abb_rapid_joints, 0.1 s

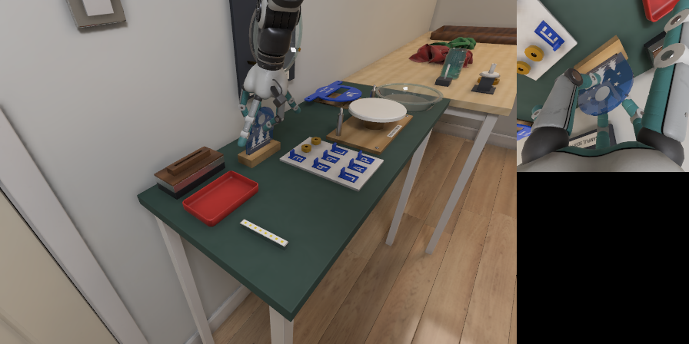R joints 13 63 71 12 35 -40, 750 -131 103, 22 7 -97, 93 29 23, 22, tips 0 -19 147, 111 -36 131, 11 16 147, -11 16 147, -110 -36 131. Torso joints 809. Camera 205 201 398, 71 -41 -57, -53 -84 -5
MoveAbsJ [13.3,62.8,71.3,12.3,34.8,-40.4], vmax, fine, tool0;
g_MoveTo 22.5;
Set_thumb [0.0,-19.0,146.6];
Set_index [110.5,-35.7,131.5];
Set_middle [11.0,15.6,146.9];
Set_ring [-11.4,16.0,146.7];
Set_little [-110.5,-35.7,131.5];
Set_torso [808.6];

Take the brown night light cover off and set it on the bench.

MoveAbsJ [13.3,57.1,75.6,11.5,36.4,-39.5], vmax, fine, tool0;
Set_thumb [0.0,-18.9,146.3];
Set_index [113.0,-36.5,128.9];
Set_middle [11.4,16.3,147.6];
Set_ring [-11.5,16.5,146.8];
Set_little [-113.0,-36.5,129.0];
